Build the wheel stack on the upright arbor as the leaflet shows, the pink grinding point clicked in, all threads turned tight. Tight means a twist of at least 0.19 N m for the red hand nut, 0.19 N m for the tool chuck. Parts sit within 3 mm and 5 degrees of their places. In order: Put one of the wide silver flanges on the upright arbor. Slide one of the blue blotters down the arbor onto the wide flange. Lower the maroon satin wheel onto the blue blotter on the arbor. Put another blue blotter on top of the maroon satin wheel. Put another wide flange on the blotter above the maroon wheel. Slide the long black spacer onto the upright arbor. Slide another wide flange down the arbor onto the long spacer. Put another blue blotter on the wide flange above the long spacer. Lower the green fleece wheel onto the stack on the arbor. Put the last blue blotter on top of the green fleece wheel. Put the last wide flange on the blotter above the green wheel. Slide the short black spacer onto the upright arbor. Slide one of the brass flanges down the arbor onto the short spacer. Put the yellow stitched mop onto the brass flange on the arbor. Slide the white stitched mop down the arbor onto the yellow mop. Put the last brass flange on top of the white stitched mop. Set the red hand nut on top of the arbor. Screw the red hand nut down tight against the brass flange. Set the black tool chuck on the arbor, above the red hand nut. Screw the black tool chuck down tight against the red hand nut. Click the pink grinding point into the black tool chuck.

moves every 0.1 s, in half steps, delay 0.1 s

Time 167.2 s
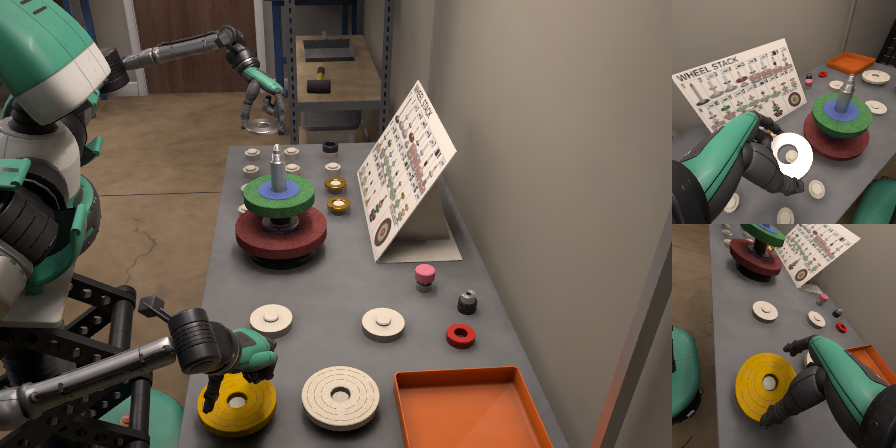C532 R460674422486598510558500582096t515488623i523605625m506606625r490540566l479539560e377637371 L457638586489588453403500523052t515499625i515411626m507455562r490457556l478459551e359618623

L526462401499512498500
L526462401499512498500e566488489
L526462401500514500500
L525460400500514500500
L524464402499512498500
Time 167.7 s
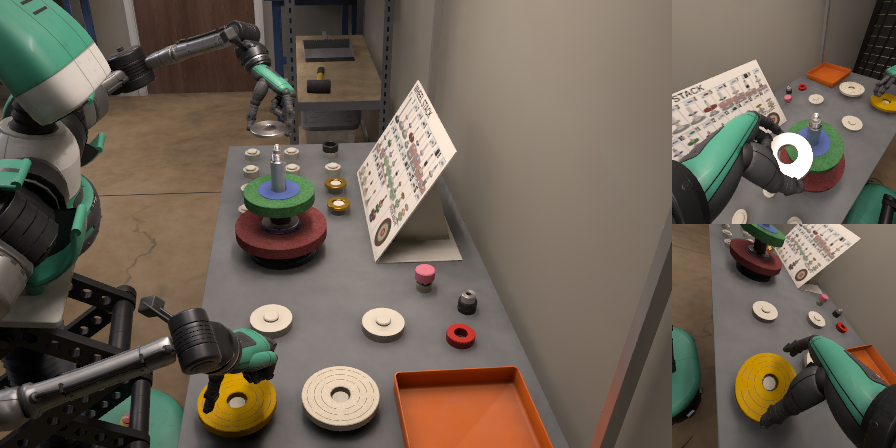C532 R460674422486598510558500582096t515488623i523605625m506606625r490540566l479539560e377637371 L465628557482588455407500536052t515499625i515411626m507455562r490457556l478459551e380616619

L523470409499510498500
L518484430500508500500
L509504457e525494487
L503518483
L499522498
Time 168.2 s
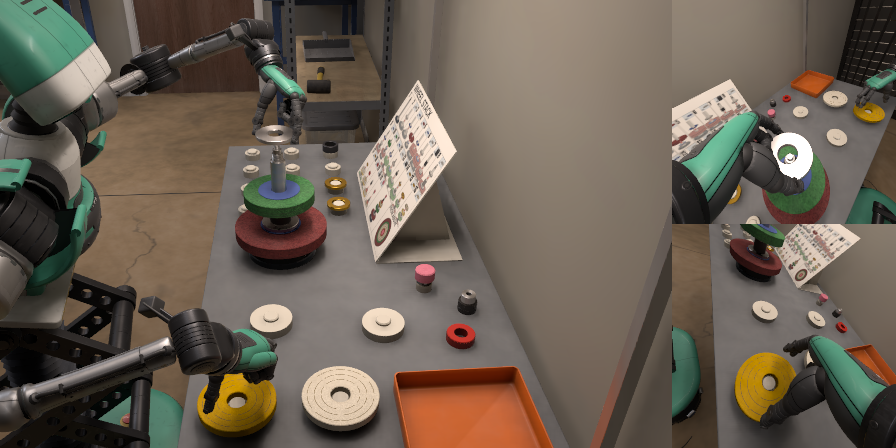C532 R461674422486598510558500582096t515488623i523605625m506606625r490540566l479539560e377637371 L469625539479588457410499543052t515499625i515411626m507455562r490457556l478459551e391614614

L499516503
L500508500
hold
hold
hold
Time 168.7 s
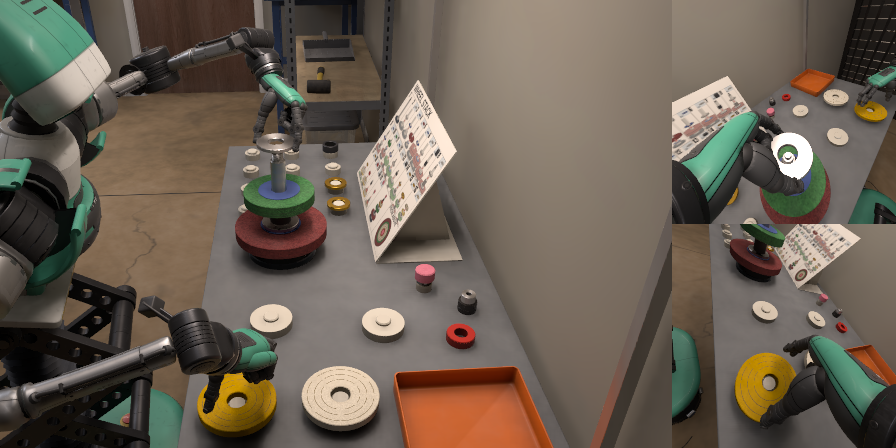C532 R460674422486598510558500582096t515488623i523605625m506606625r490540566l479539560e377637371 L469628539479588456409500542052t515499625i515411626m507455562r490457556l478459551e391615615

hold
L500512500
L503526501
L503534501
L500532500
L500524500
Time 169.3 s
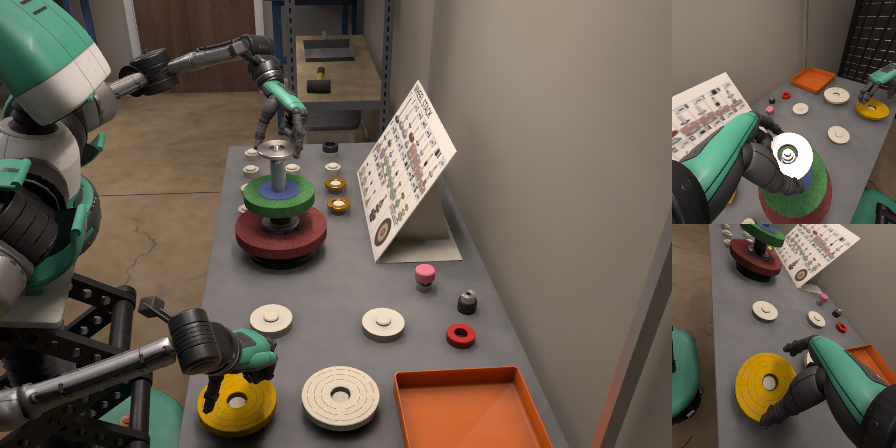C532 R460674422486598510558500582096t515488623i523605625m506606625r490540566l479539560e377637371 L469632539479587456409500542052t515499625i515411626m507455562r490457556l478459551e390617615

L498514501
L496508502
L495506503t500477500i502522499
L500504504
L504504503
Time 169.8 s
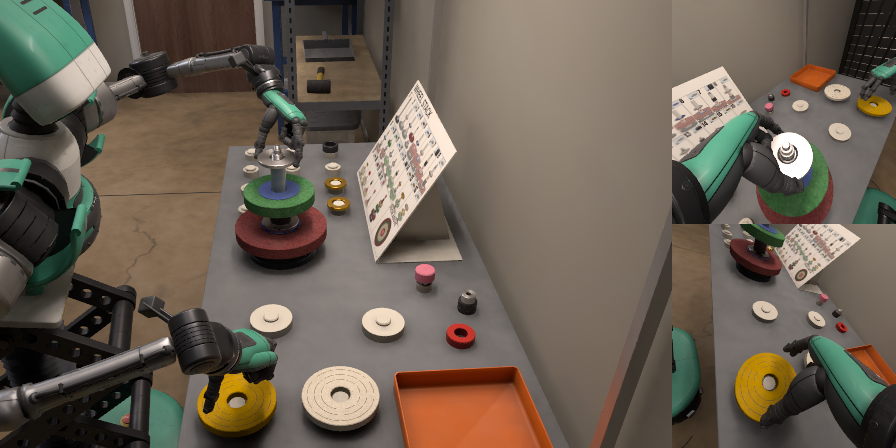C532 R460674422486598510558500582096t515488623i523605625m506606625r490540566l479539560e377637371 L469636539479588456409500542051t515499625i515410626m507455562r490457556l478459551e389619616

L506504499
L504502495
L499500494
L495500494
L496500500
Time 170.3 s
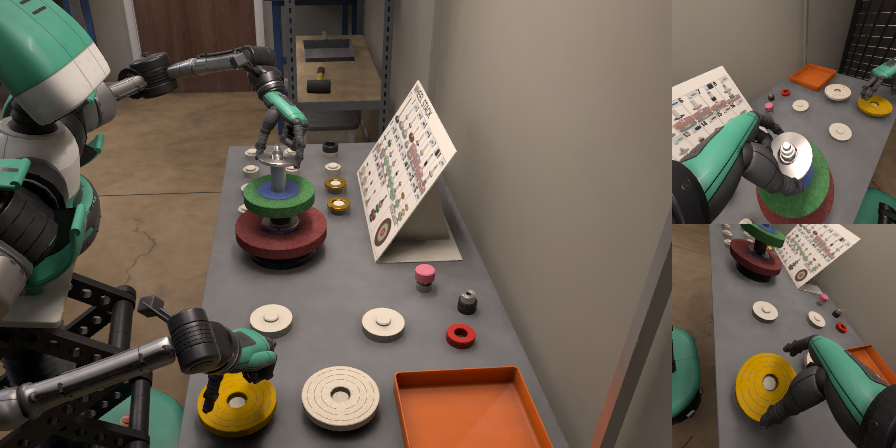C532 R460674422486598510558500582096t515488623i523605625m506606625r490540566l479539560e377637371 L469637539479588456409500542052t514499625i516411626m507455562r490457556l478459551e389619615

L496500505t503477500
L497500504
L500502500
L502504499
L502510499
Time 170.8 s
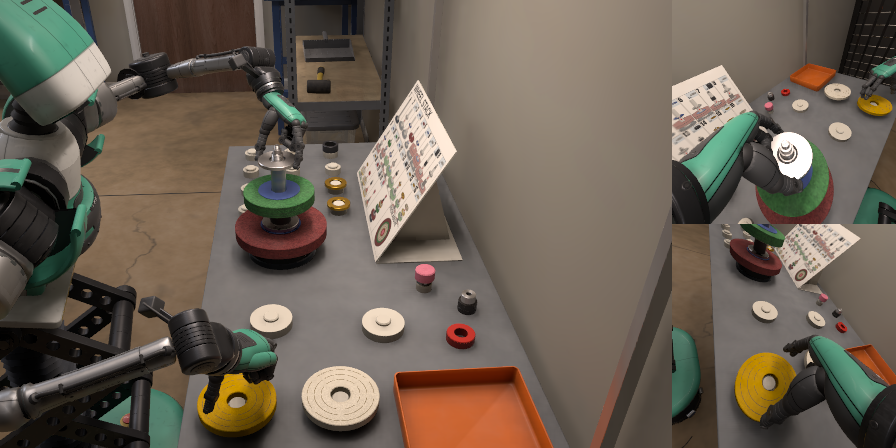C532 R460674422486598510558500582096t515488623i523605625m506606625r490540566l479539560e377637371 L469637539479588456409500542051t514499625i516410626m507455562r490457556l478459551e389619616

L500522500
L500534500t503478500e493506504
L500542500e491508505
L500544500e493512504
L499540498e495512503
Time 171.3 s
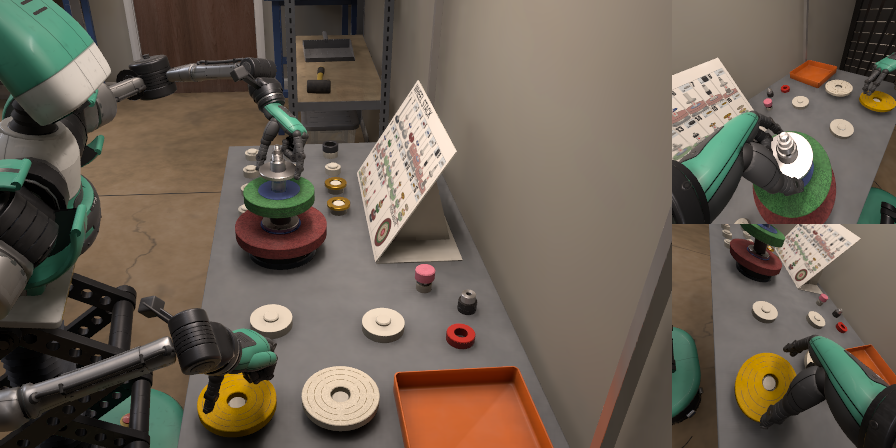C532 R460674422486598510558500582096t515488623i523605625m506606625r490540566l479539560e377638371 L469644539479587456409500542051t515499625i516410626m507455562r490457556l478459551e388621616

L499530498t501483501i500517500
L500516500t500494500i500506500
L500508500t500501500i500499500
L500500500t500501500i501499500
Lt500501500i500498500
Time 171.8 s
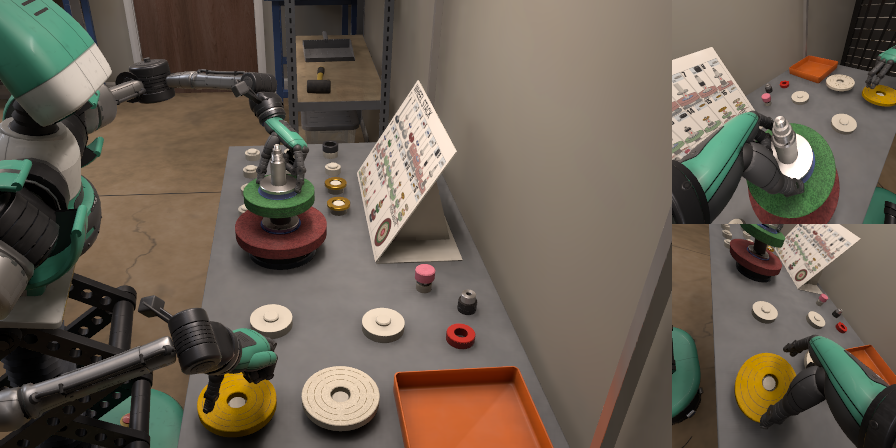C532 R460674422486598510558500582096t515488623i523605625m506606625r490540566l479539560e377638371 L469651539479587456409500542053t515500625i515409626m507455562r490457556l478459551e387623616

L500496500t500501500i500498500
Lt500505500i500493500m500501502r500501501l500501501
Lt500508499i500490499m500502506r500501502l500501503
Lm500502507r500502506l501502506
Lm500501507r500501504
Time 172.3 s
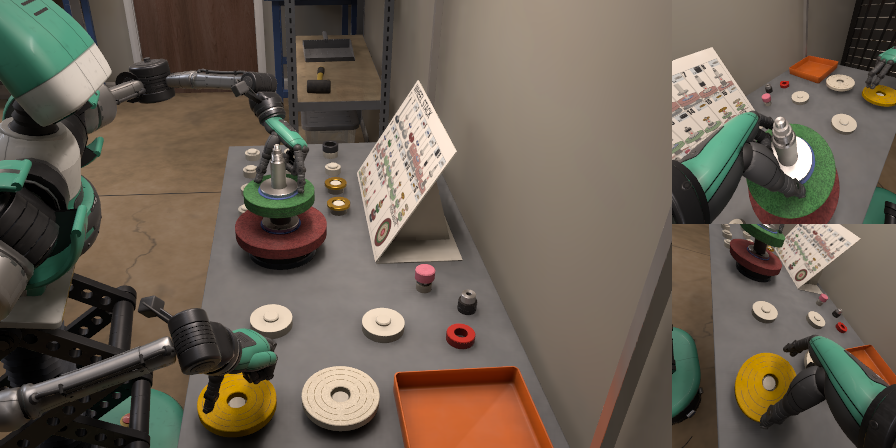C532 R460674422486598510558500582096t515488623i523605625m506606625r490540566l479539560e377638371 L469651539479587456409500542063t515507625i515401625m507456565r490458557l478459552e387623616

L499498503t500501500m500500506r500501506
L502486513r500501505l500500502
L507472528l500500502
L512470545500496500500
L513478561500490500500r500500501l500500502
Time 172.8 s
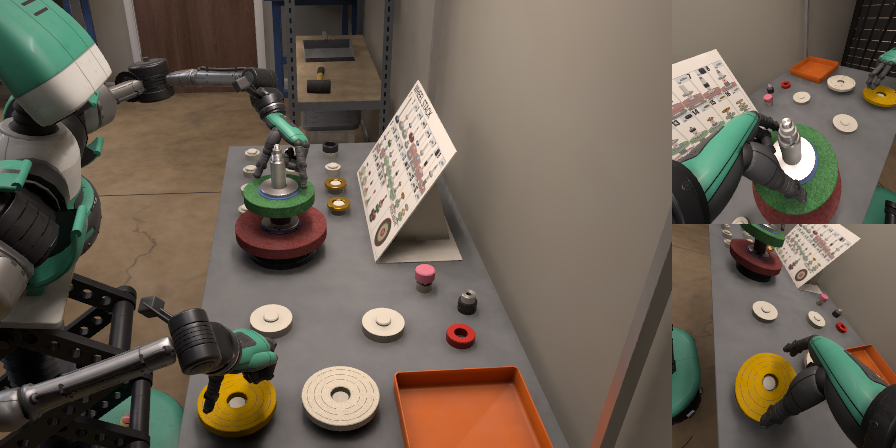C532 R460674422486598510558500582096t515488623i523605625m506606625r490540566l479539560e377638371 L470648541479588456409500542067t515509624i515398625m507457573r490460565l478461558e387622617

L511490571500480500500
L510498576500470500500m500500501
L508506581500464500500
L509514588500464500500l501500500
L511518596500464500500e448494513
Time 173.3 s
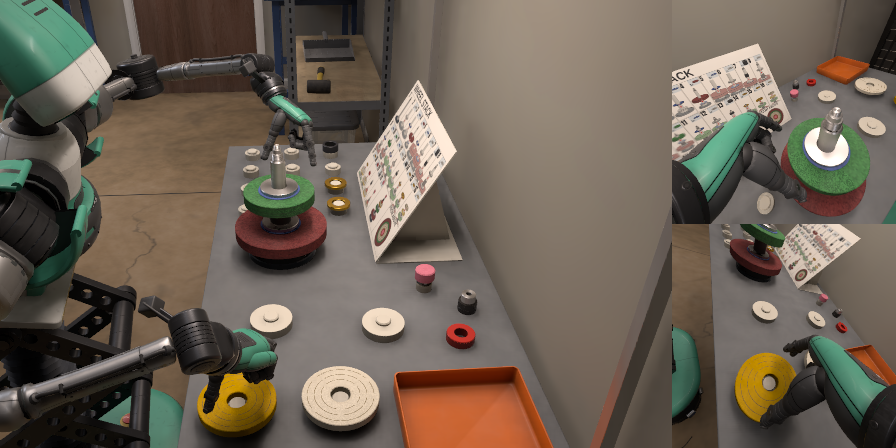C532 R460674422486598510558500582096t515488623i523605625m506606625r490540566l479539560e377638371 L474646560489587453403500523067t515509624i515398625m507457574r490460566l478461559e378621620

L511522600500464500500
L509520601500462500500
L508524599500462500500
L511522600502462499500
L511522600502462499500
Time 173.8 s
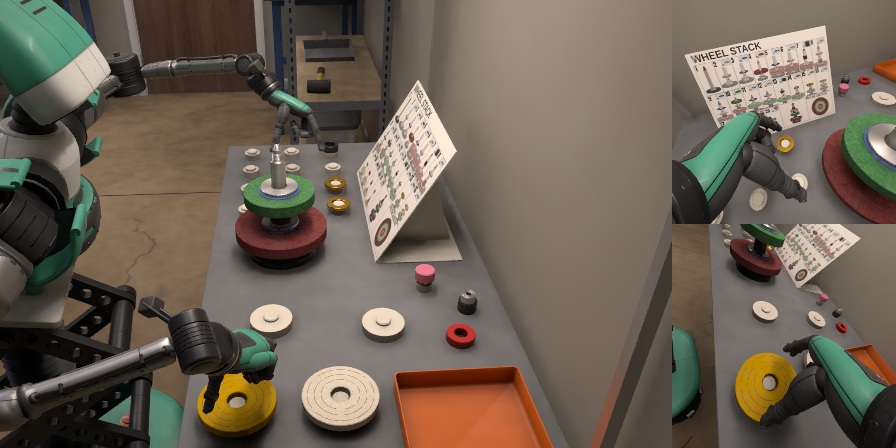C532 R460674422486598510558500582096t515488623i523605625m506606625r490540566l479539560e377637371 L477651585505587451401500490067t515509624i515398625m507457574r490460566l479461559e367621622

L511522600500462500500
L511520600500462500500
L511522600500464500500
L511522600502464499500
L511522600502462499500
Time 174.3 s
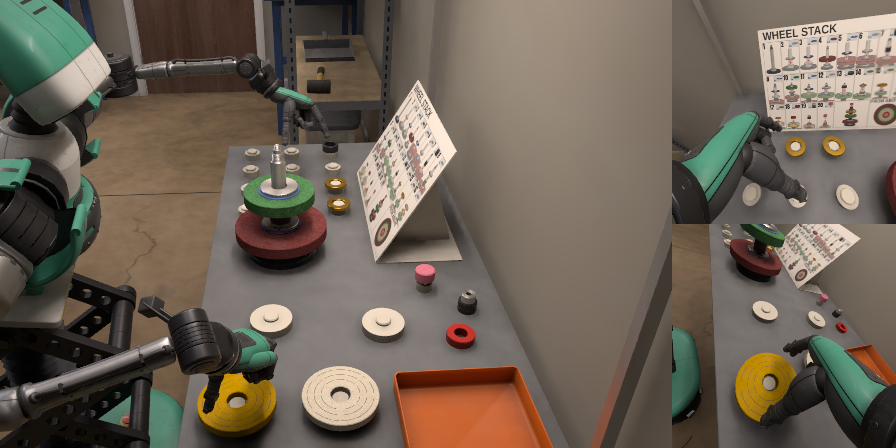C532 R460674422486598510558500582096t515488623i523605625m506606625r490540566l479539560e377637371 L481658615522587456411500455067t515509624i515398625m507457574r490460566l479461559e363622623

L510522598503462501500
L512522597500462500500e515498499
L514520596500462500500
L512520593502462499500
L510520589503462501500
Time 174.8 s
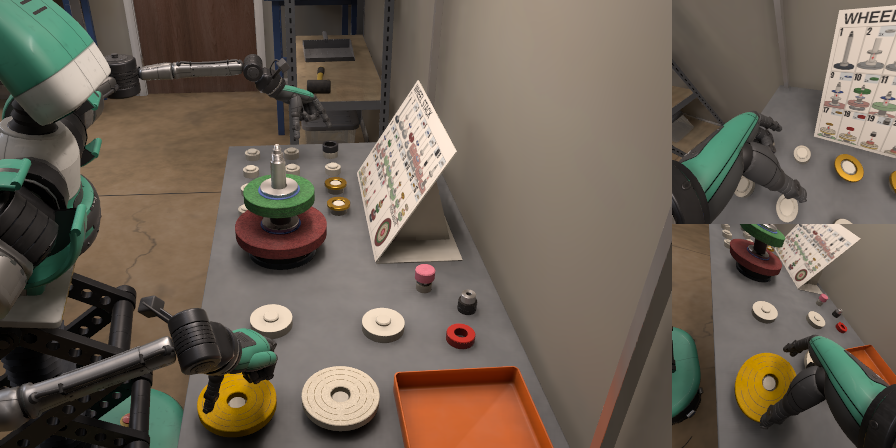C532 R460674422486598510558500582096t515488623i523605625m506606625r490540566l479539560e377637371 L484663638534587465429499430067t515509624i515398625m507457574r490460566l479461559e366622622

L509518579500464500500
L509516570500466500500
L510516563502472499500
L511518557503480501500
L513522538500488500500
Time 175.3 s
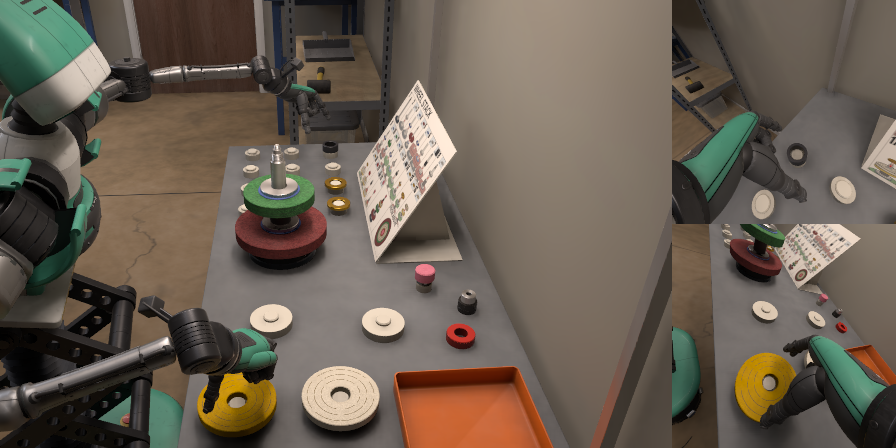C532 R460674422486598510558500582096t515488623i523605625m506606625r490540566l479539560e377637371 L487668659543587476453499412067t515509624i515398625m507457574r490460566l479461559e373624621

L515524517
L511518503
L504506500503500501500
hold
L499498498
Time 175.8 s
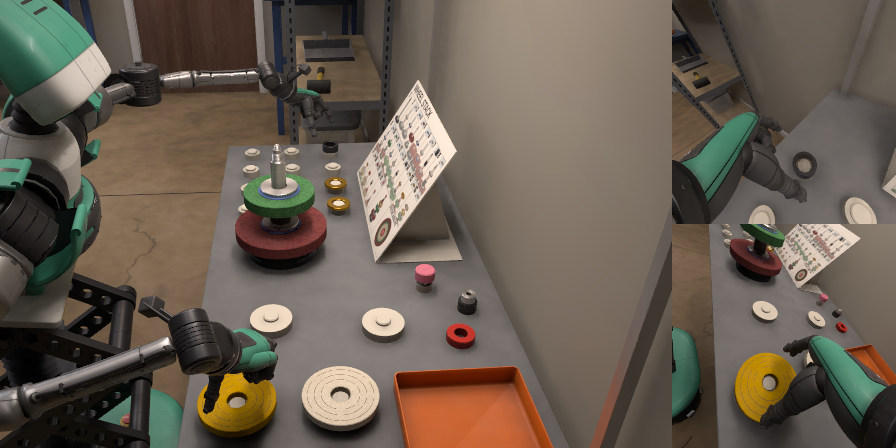C532 R460674422486598510558500582096t515488623i523605625m506606625r490540566l479539560e377637371 L489672665544588479457500409067t515509624i515398625m507457574r490460566l479461559e379626619

hold
Li501499500m499500504
Lt500501500i504498500m499495522
Lt500502500i507498500m498473543
Lt500503499i507498500m499448544
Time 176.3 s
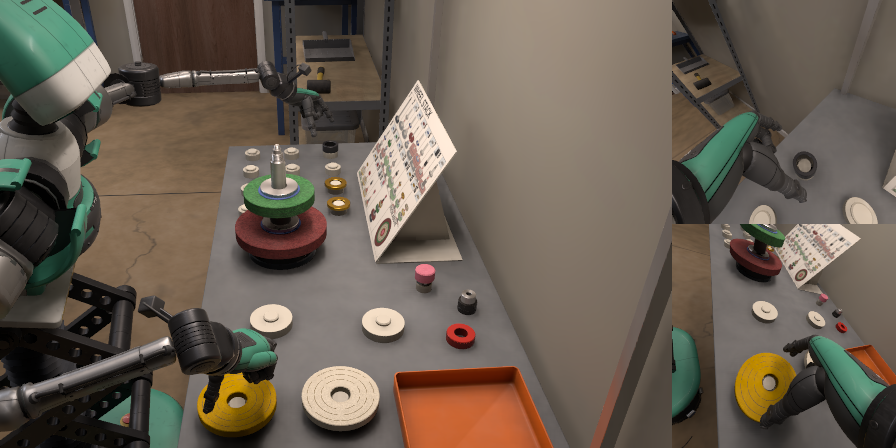C532 R460674422486598510558500582096t515488623i523605625m506606625r490540566l479539560e377637371 L489673665544588479457500409068t515510624i517396624m506457582r490460566l479461559e379626619

Lm500446527
Lm503466507
Lm502483500
Lm501493499
hold
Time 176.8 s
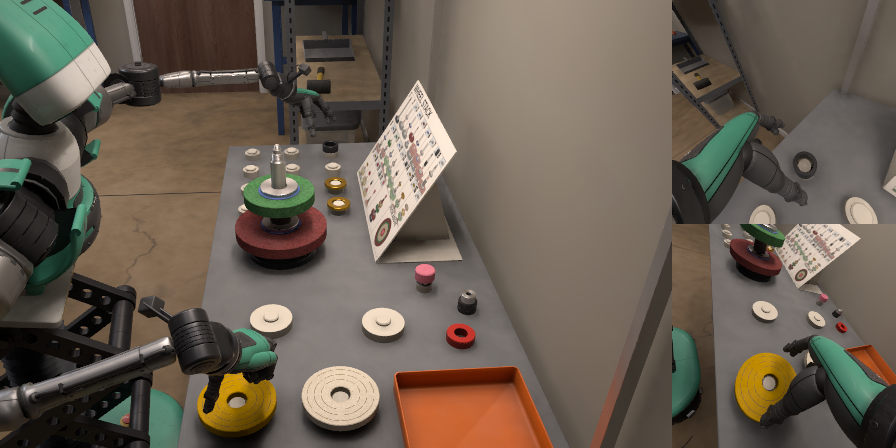C532 R460674422486598510558500582096t515488623i523605625m506606625r490540566l479539560e377637371 L489673665544588479457500409096t515513623i523395624m506398626r490460566l479461559e379626619

L500502500t500492502i500503501m500502500
L504512494t500487502i500509501m500509500
L508522489t500484501i500512501m500512500
L511530486t500490500i500510500m500512500
L511530486t500498499i500502499m500505500
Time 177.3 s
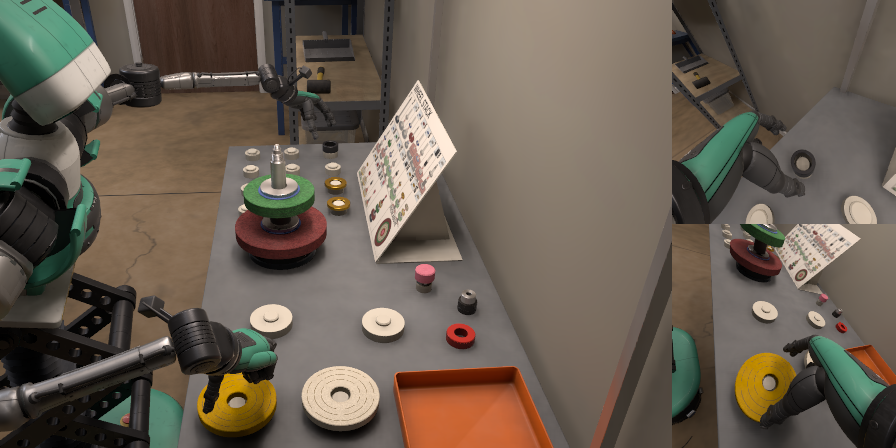C532 R460674422486598510558500582096t515488623i523605625m506606625r490540566l479539560e377637371 L490676663544588479457500409078t515498625i523406626m506404625r490460566l479461559e380627619

L513532486t500499500i500503500m500505500e513504495
L512532489t500496500i500501500m500502500
L513528491t500499500i500503500m500502500
L514526493m500501500
L509516495
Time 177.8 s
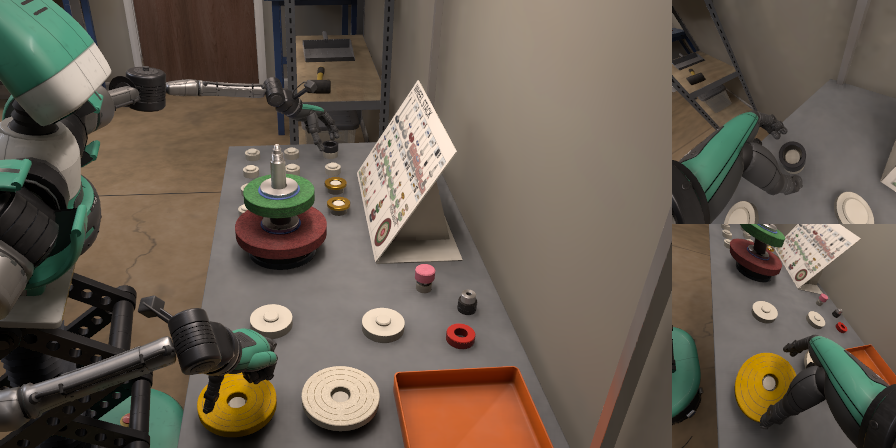C532 R460674422486598510558500582096t515488623i523605625m506606625r490540566l479539560e377638371 L493683660544588479457500410069t515494624i523409626m506410625r490460566l479461559e383629618

hold
hold
hold
Lt500497500i500503500m500503500
Lt500491500i500508500m500508500
Lt500487500i500512500m500512500
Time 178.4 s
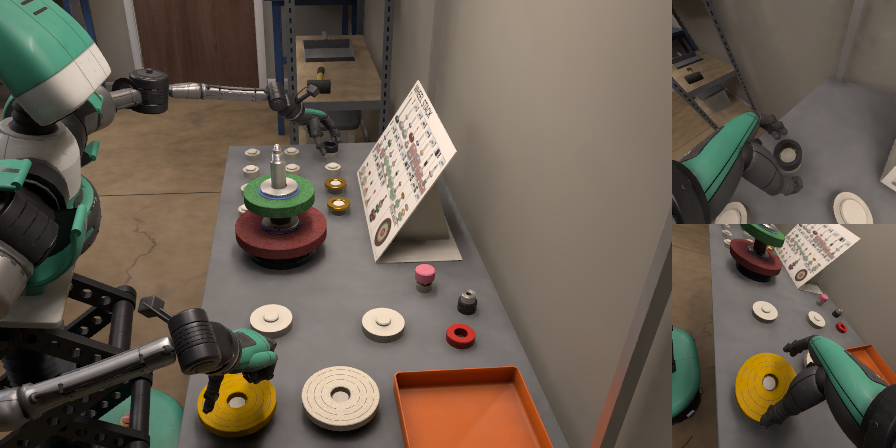C532 R460674422486598510558500582096t515488623i523605625m506606625r490540566l479539560e377638371 L495685660544588479457500410067t515494624i523412625m506412625r490460566l479461559e384630617

Lt500488500i500512500m500512500
Lt500489500i500512500m500512500
Lt500491500i500507500m500507500
Lt500502500i500501500m500501500
L500500500t501491498i500504499m500504498r500500499l500500499
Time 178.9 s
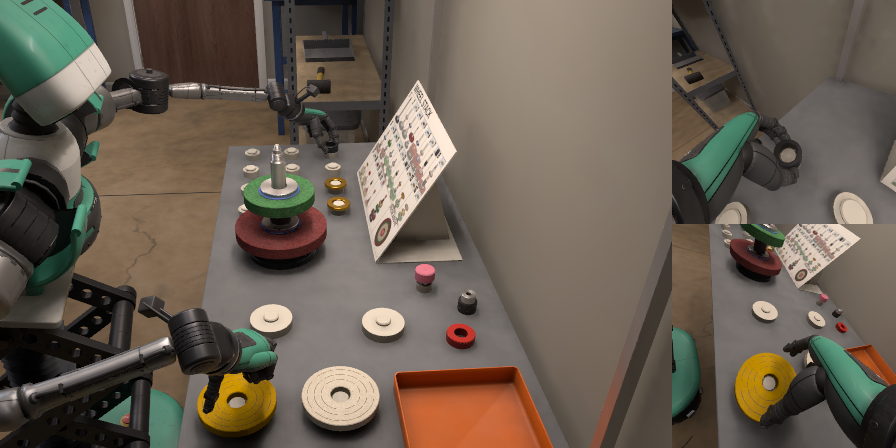C532 R460674422486598510558500582096t515488623i523605625m506606625r490540566l479539560e377638371 L495685660544588479457500410040t515482624i524427625m506427625r490460565l479461559e384630617

Lt502480495i499510497m500510496r500500497l500500497
Lt502471493i499514497m500513496
Lt502473493r500500497l501500497
Lt502471492i498515497m499514496r500500497l501499498
Ll501499498
Lr500500497l500500498
hold
Lr500499497l500500498
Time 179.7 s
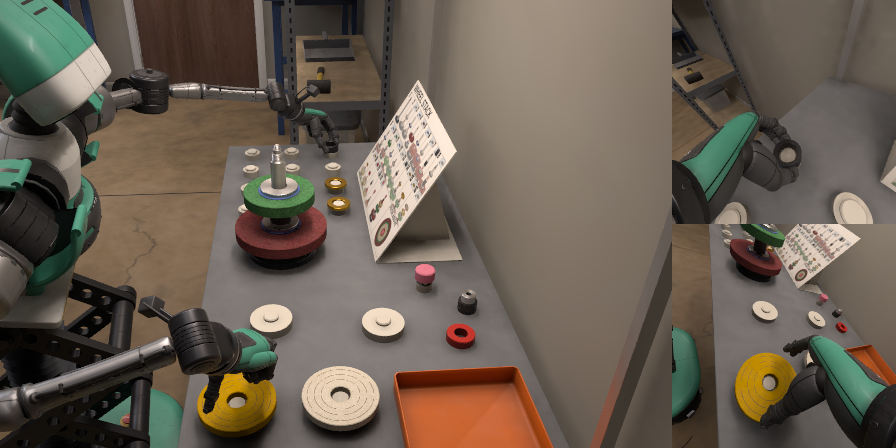C532 R460674422486598510558500582096t515488623i523605625m506606625r490540566l479539560e377638371 L495685660544588479457500410038t515481624i523427625m505427625r490460560l479460554e384630617

hold
L500496500
L498484501r499499498l500499499
L499466498
L496448484
L493440468500502500500r500499499l500499499
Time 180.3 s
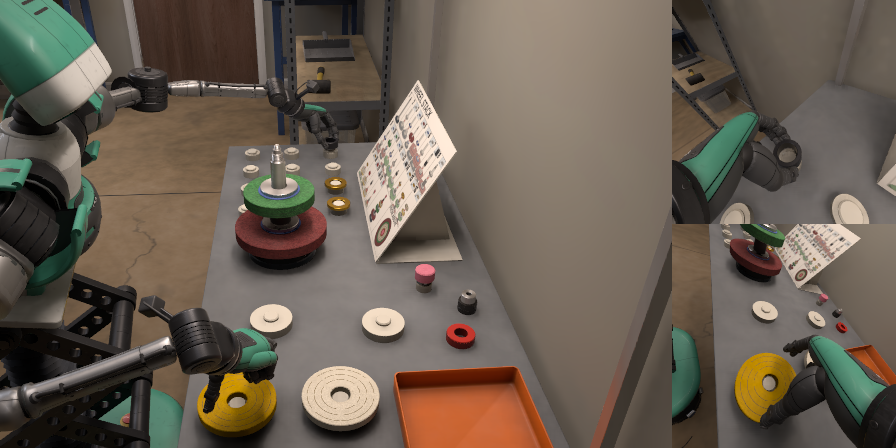C532 R460674422486598510558500582096t515488623i523605625m506606625r490540566l479539560e377638371 L495681659544588479458500409038t515480624i523427625m505427625r490458557l478459552e383629617

L490444454500514500500
L489454443500526500500
L487458430499534498500
L483456419497538499500
L480454409498540501500
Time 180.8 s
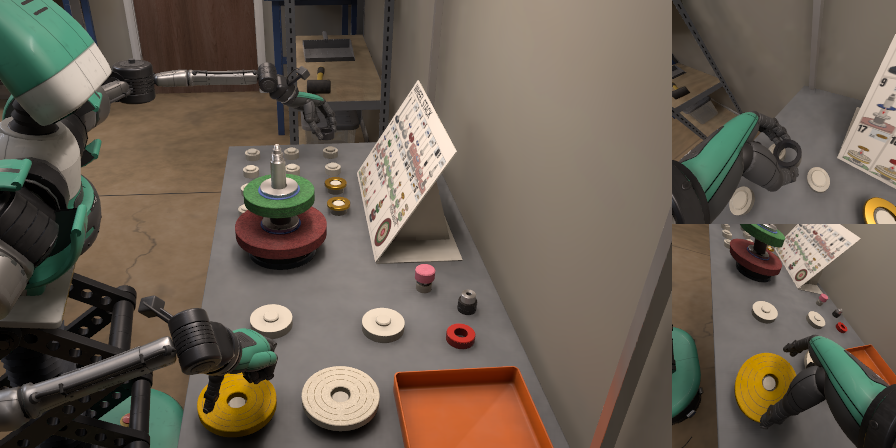C532 R460674422486598510558500582096t515488623i523605625m506606625r490540566l479539560e377638371 L491667642539587470439500421038t515481624i523427625m505427625r490458556l478458551e373624621

L481452402500540500500
L482450399500540500500e473482505
L480452400498538501500
L480450400498538501500
L480452400498540501500
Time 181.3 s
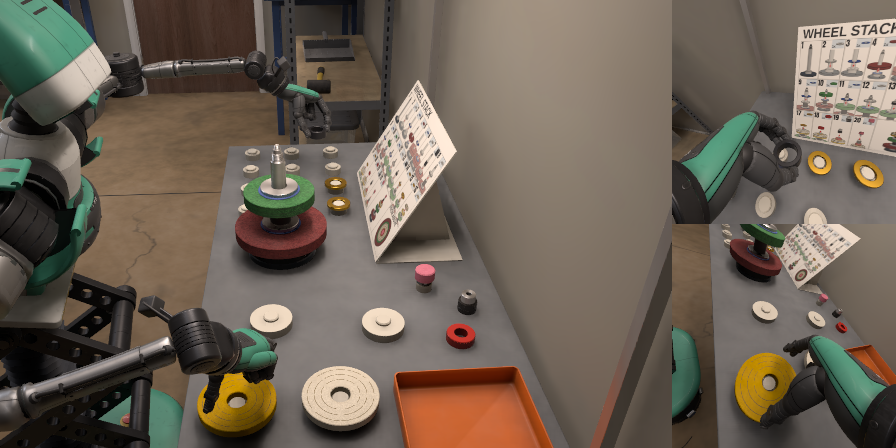C532 R460674422486598510558500582096t515488623i523605625m506606625r490540566l479539560e377637371 L486656619528588461418500443038t515481624i523427625m505427625r490458556l478458551e367621622

L482450399500540500500
L481452397500540500500
L481450397498540501500
L481450397498540501500
L481452397498540501500
